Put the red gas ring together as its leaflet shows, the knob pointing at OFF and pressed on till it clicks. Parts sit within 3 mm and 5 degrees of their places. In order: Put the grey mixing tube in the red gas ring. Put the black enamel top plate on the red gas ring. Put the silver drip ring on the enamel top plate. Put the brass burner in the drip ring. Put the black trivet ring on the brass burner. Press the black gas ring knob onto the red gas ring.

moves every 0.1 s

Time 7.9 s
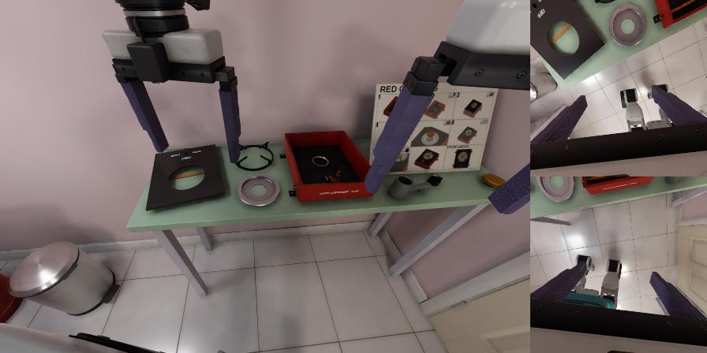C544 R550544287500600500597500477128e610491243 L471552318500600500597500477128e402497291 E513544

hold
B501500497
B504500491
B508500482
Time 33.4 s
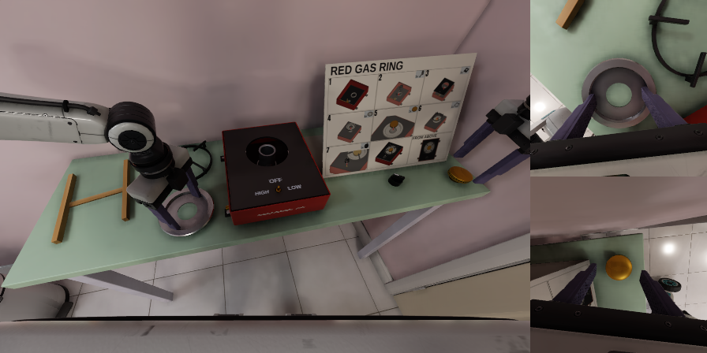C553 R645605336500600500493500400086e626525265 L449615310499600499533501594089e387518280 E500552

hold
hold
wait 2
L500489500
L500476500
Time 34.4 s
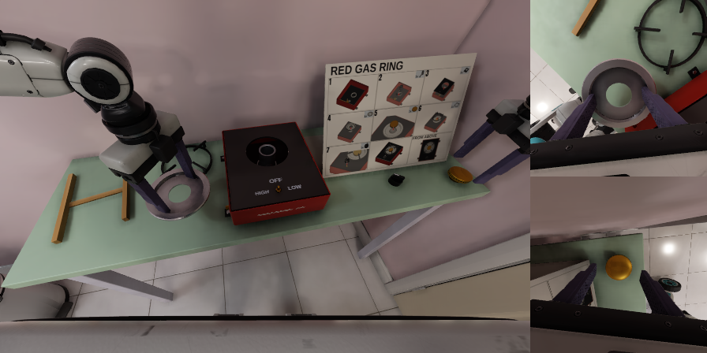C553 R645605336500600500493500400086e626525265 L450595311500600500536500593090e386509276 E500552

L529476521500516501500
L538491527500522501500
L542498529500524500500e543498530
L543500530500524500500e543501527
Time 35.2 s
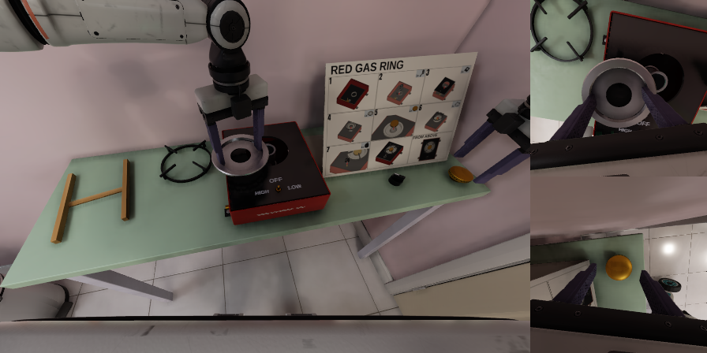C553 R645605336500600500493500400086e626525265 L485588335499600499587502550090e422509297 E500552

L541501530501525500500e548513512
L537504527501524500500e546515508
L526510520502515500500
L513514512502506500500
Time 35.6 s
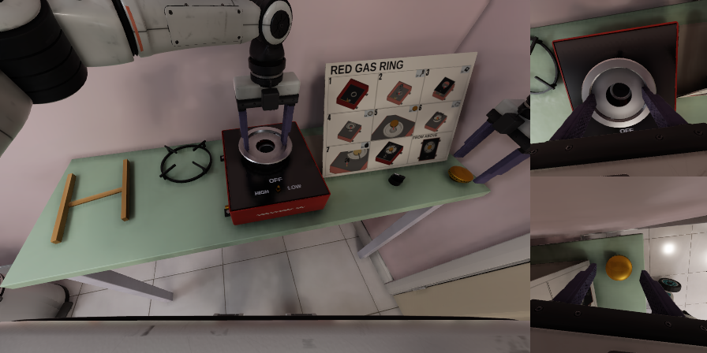C553 R645605336500600500493500400086e625525265 L502590346498600500598502519091e442516301 E500552

L504509506
L501503502
hold
hold
hold
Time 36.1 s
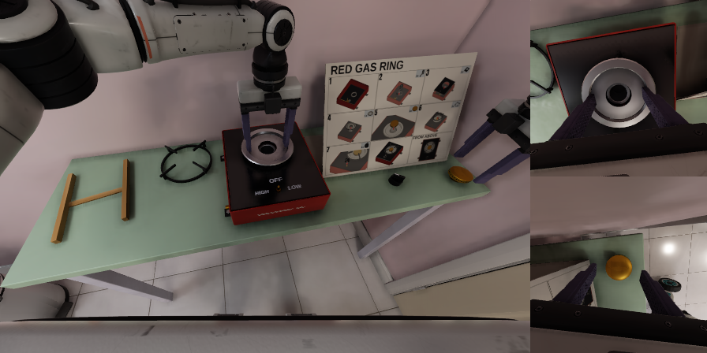C553 R645605336500600500493500400086e626525265 L502592347499600501598501518091e444517301 E500552

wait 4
L499501501
L499504501499500500500
L499505501
L500505500
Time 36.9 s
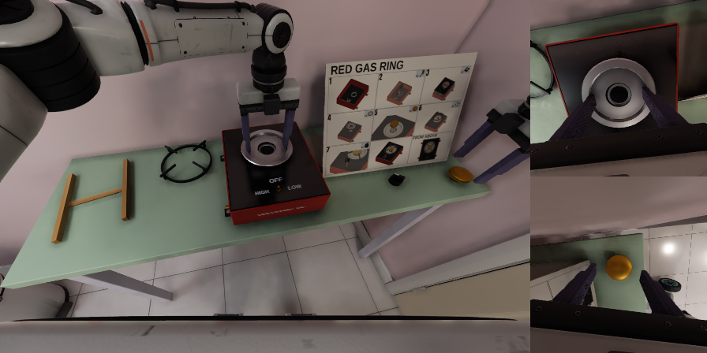C553 R645605336500600500493500400086e626525265 L502594347499600500598501518091e444519301 E500552

L500505500
L500506500
L500505500
L500504500
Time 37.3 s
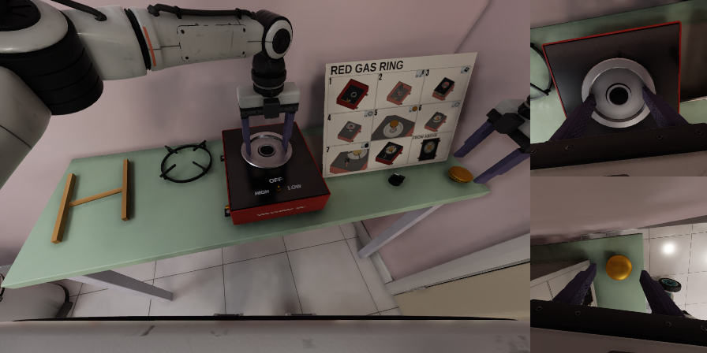C553 R645605336500600500493500400086e626525265 L502595347499600500598501518091e444520302 E500552

hold
hold
hold
hold
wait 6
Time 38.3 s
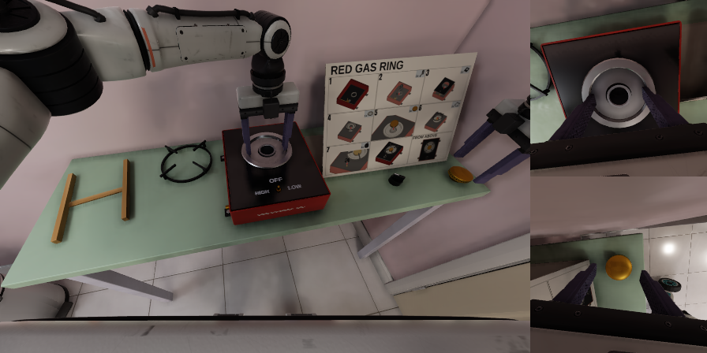C553 R645605336500600500493500400086e626525265 L502596347500600500598500518092e443520302 E500552

hold
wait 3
R501509500 L500502500500499501490
R501517500 L500501500500499501490
R501519500 L500501501501500501490
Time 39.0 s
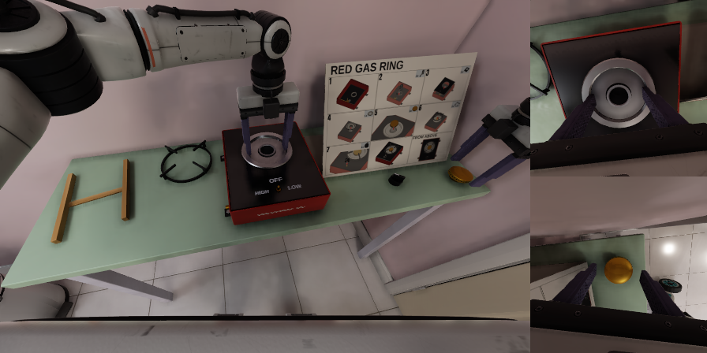C553 R645609336500600499493499400086e625526266 L502595347500600500598500519085e443520302 E500552

R500515500501501500460
R500509500 L500500500500500500490
R500504500500500500500
hold
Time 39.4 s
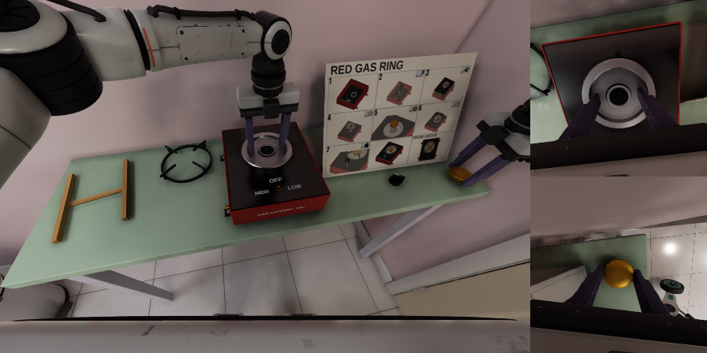C553 R645613336500600500492500400057e625528266 L502596347499600500598501519072e443520302 E500552

hold
R500500500
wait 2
R497490500 L497490499
R490480501 L491480499500501500464
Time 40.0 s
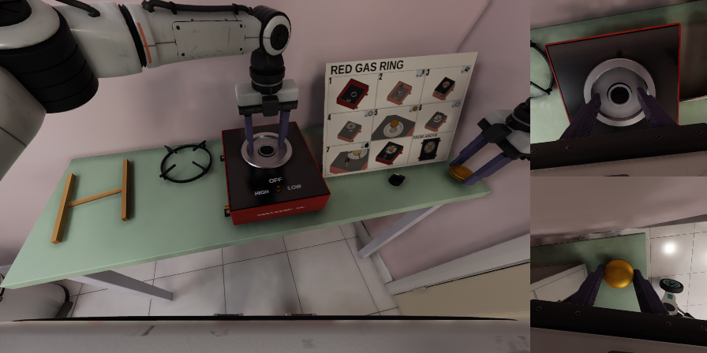C553 R644611336500600500492500400057e626527265 L501594347499600500598501519072e443519301 E500552

R476475502 L477482498500507500500e478486497
R462477502 L463490497500513500500
R454480503 L453495497500516500500
R451483503 L449499496499516500500
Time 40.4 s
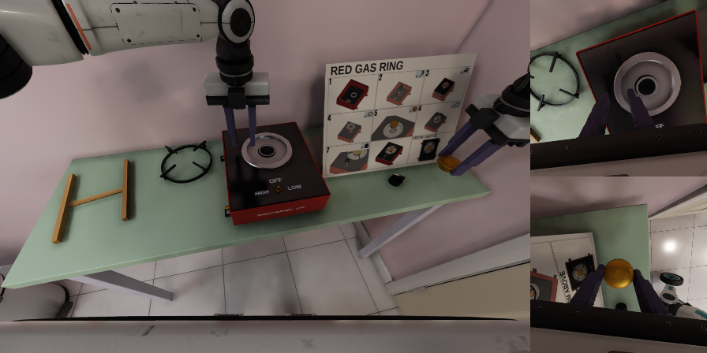C553 R627601338500600500492500400057e626523263 L484589346500600501600501499036e428515300 E500552

R451484503e494488505 L449502495499516500500e456499489
R451483503e492486507 L449505495500517500500e458500487
R451483503 L449508496500516501500e461504486
R451484503 L449513496499515501500e464507485
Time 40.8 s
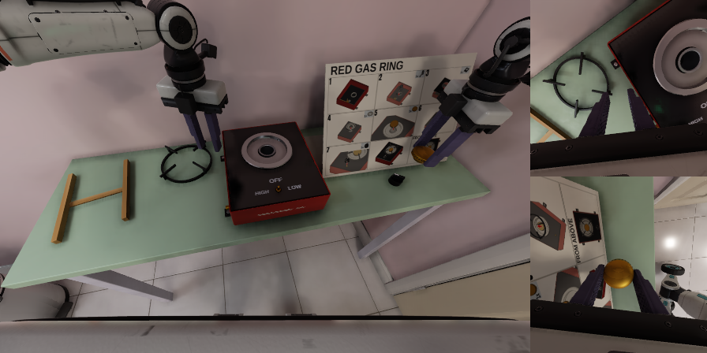C553 R605594339500600500492500400057e623517266 L461592344499600501597501474036e408516294 E500552

R452484503 L451518496499515500500
R451483503 L453519496500515500500
R451483503 L454519496500515501500
R452484503 L457519497500513501500
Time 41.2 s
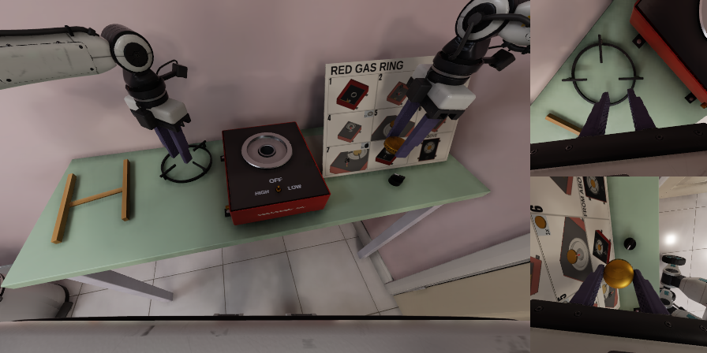C553 R583586341500600500492500400057e617512273 L440600343500600501588501452036e393521287 E500552

R452484503e478486517 L466515498500510500500
R451484503e475485517 L476510498500507500500
R451484503 L488505499500504501500
R452484504
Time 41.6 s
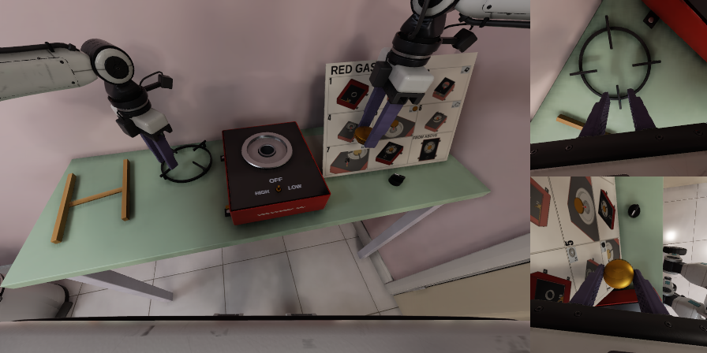C553 R561579342500600500492500400057e606506280 L431604342500600501583501444036e387524282 E500552

R452484504 L500499500
R451485503
R450489503
R450495503e465494514 L500500500
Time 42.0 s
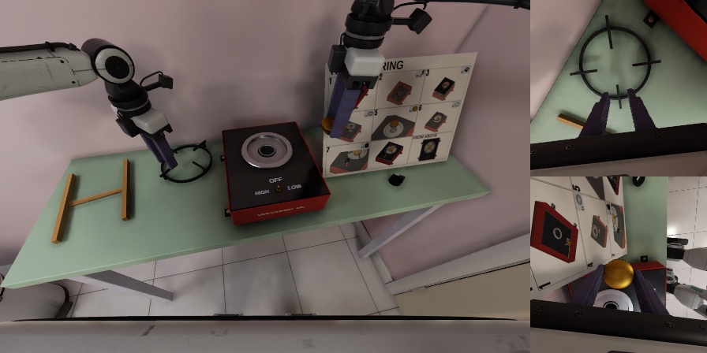C553 R539574344500600500492500400057e592503288 L431603342499600501583501444036e387524282 E500552

R451505503e463498514
R452513503e464504514
R452517503
R453517504
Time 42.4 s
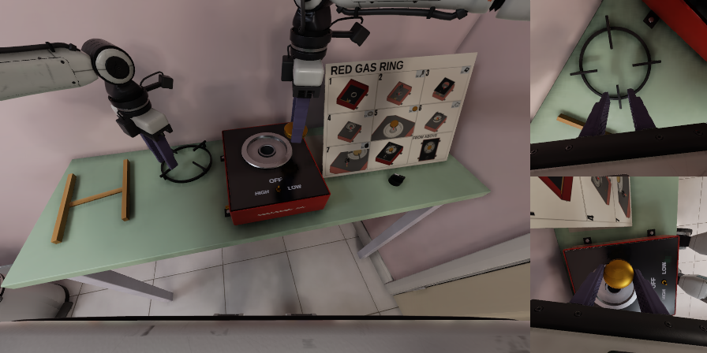C553 R517580346500600499492499400057e575504295 L431604342499600501583501444036e387524282 E500552

R455519503
R460520503
R474520502
R488518501
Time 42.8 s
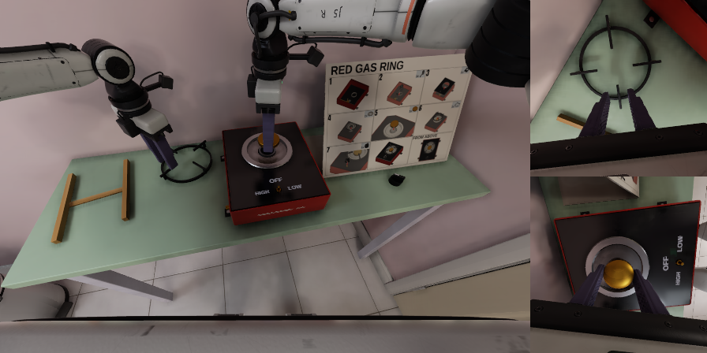C553 R503589347500600500492500400057e560511299 L431604342499600501583501444036e388524282 E500552

R496511500
hold
hold
R501499501
hold
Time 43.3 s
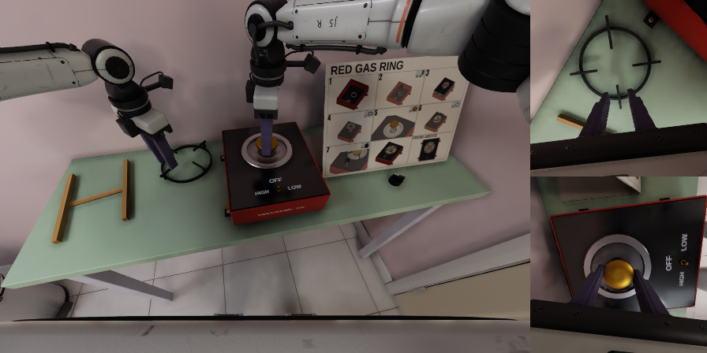C553 R502591347500600500492500400057e559512299 L431604342499600501583501444036e388524282 E500552

R500501501
R500503501
R500504501
R500505501
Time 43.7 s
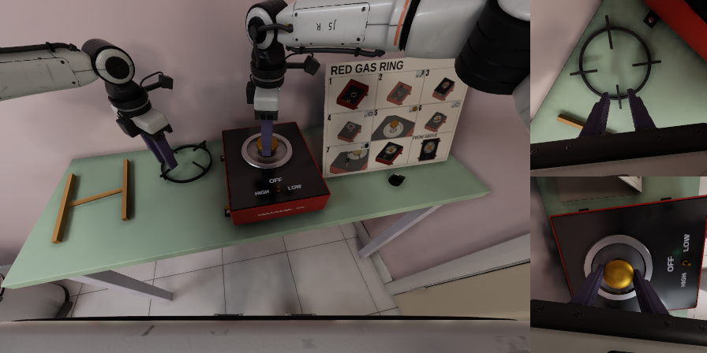C553 R502592347500600500492500400057e559513299 L431604342499600501583501444036e387524282 E500552

R500505500
R500505499
R501505500
R501505500
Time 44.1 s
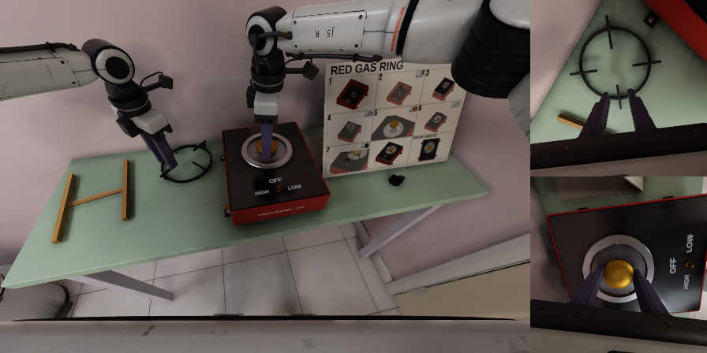C553 R502594347500600500492500400057e559514300 L431604342499600501583501444036e387524282 E500552

R500504500
hold
hold
R500501500500500500516 L500508501499500499500
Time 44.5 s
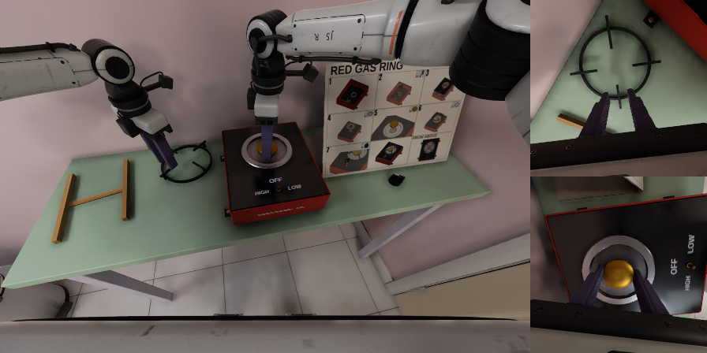C553 R502595347500600500492500400057e559515300 L431604342499600501583501444036e387524282 E500552

L500516501
L500517501e502503502
L500514500500501500464
L500509500
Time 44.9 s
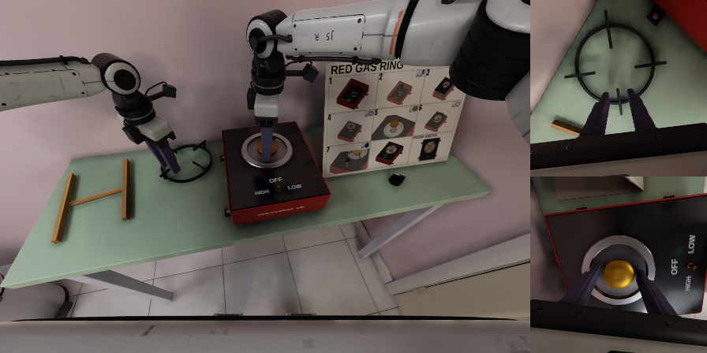C553 R502595347500600500492500400073e559515300 L431610343500600500583500444036e388526283 E500552

hold
L500501500
hold
hold
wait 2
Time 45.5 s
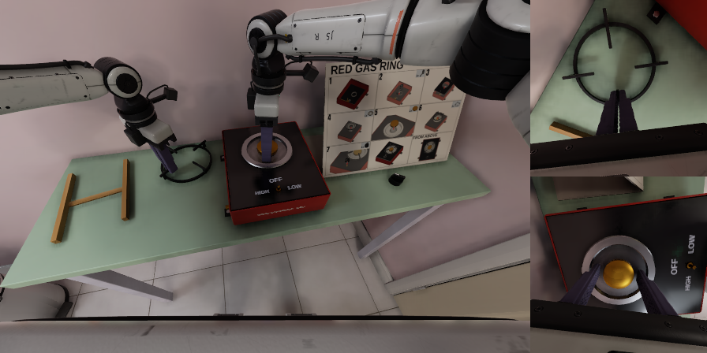C553 R502595347500600500492500400073e559515300 L431611343500600500583500444004e388526283 E500552

R501488500 L501489500
R504477499500500500478 L503477500
R517470497500502500500e515479494 L509464500
R530469496500504500500 L515456499
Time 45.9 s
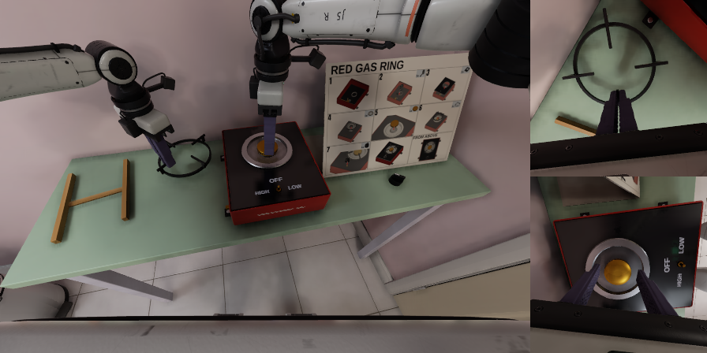C553 R506587347500600500491500400073e563509298 L433602342500600499583500444004e389523283 E500552

R540474495500505500500 L520454498
R546480494500505500500 L525457498
R548482493499506499500 L533465498e518482509
R549484493499507499500 L542475497e523484512
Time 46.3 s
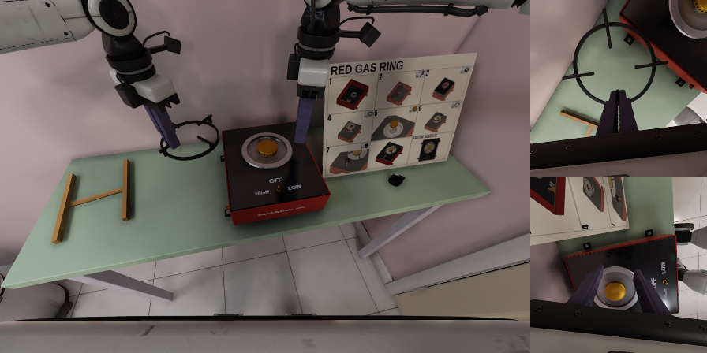C553 R525577344500600501483501401051e580502293 L444584341500600499583500444004e394515286 E500552

R549492493499506500500 L547486496e526489514
R548502494499504500500 L549494496e528493515
R547513494500504499500 L550498497e530496515
R546521494500506499500 L550500497e533497515
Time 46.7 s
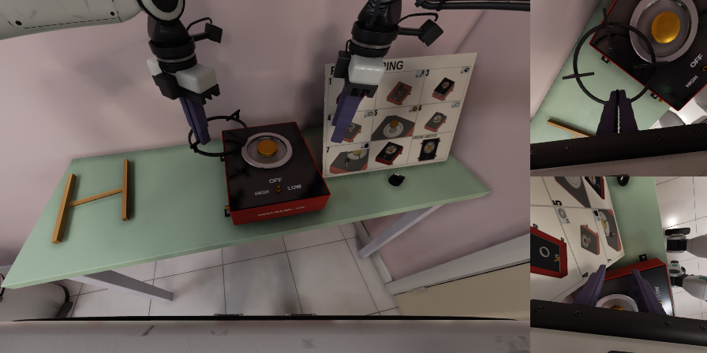C553 R544576341499600500476500403051e597502285 L463580340499600499583500444004e408511292 E500552

R546523494499506500500 L551500496e535497513
R545524494499506500500 L550500496e536497511
R545524493500506499500 L547504496
R545523494500505499500 L541509497
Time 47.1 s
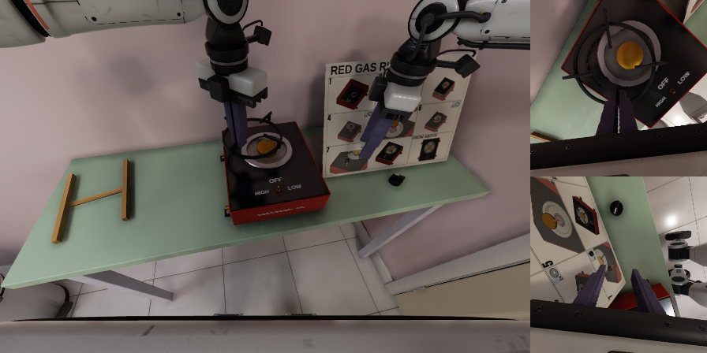C553 R567588338500600500466500406051e610508278 L488581337499600499583500444004e424510298 E500552

R545523494500505500500 L526515498
R545524494500505500500 L511517499
R543523494500505499500 L502511500
R540521495500505499500
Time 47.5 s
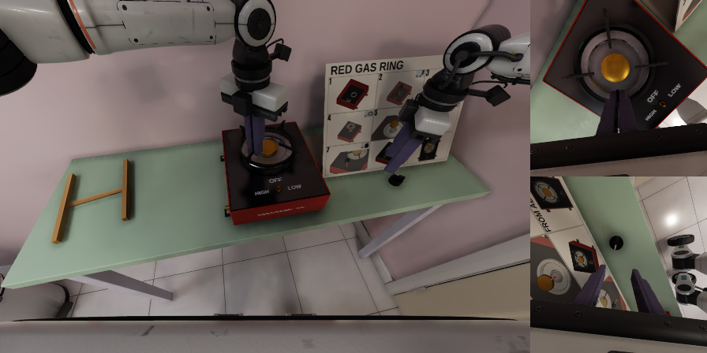C553 R587598335500600500459500409051e620515270 L495588337500600499583500444004e430514300 E500552

R532516496500504500500
R522511497500503500500
R511505499
R503502499
